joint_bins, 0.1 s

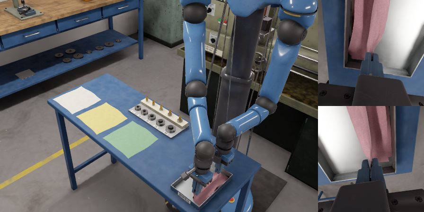R joints -28 36 50 -4 -82 -134, 619 40 52, 7 -3 -100, 31 95 0, 7. L joints -20 2 99 -1 -99 1, 461 89 51, 1 0 -100, -32 -95 0, 2. Torso joints 795. Base. Camera 1489 252 1141, -73 -34 -59, -44 90 3

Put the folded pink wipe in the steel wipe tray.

129 127 128 128 129 127 11 126 128 126 128 130 130 0 128 128 128 128
